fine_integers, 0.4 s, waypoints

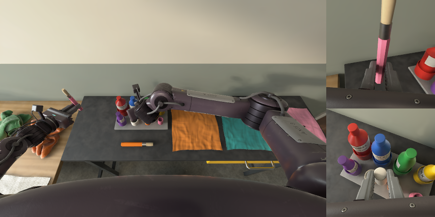R 479 118 1003, 53 30 -79, 50 -87 0, 22. L 504 423 994, 88 -32 -34, -34 -94 0, 15. Base. Head 0 57. Camera 125 4 1568, 54 0 -84, 0 -100 0
47933,11829,100315,-27290,-7268,-9367,2157,50447,42306,99367,23855,-4175,16651,1475,0,0,0,-4,10016

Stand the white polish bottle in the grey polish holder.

47863,15301,99801,-27275,-7231,-9384,1600,50427,42229,99414,23848,-4184,16658,907,-4,-6,3,9,10014
